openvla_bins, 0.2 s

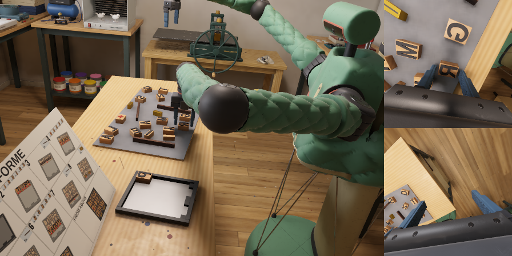R -113 -571 1757, -8 87 48, 39 -42 82, 110. L -33 -23 1312, -8 87 48, 99 10 -3, 55. Base. Camera 652, 8 -87 -48

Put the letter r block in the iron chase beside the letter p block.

128 128 128 128 128 128 255 128 129 129 128 128 128 127 128 128 128
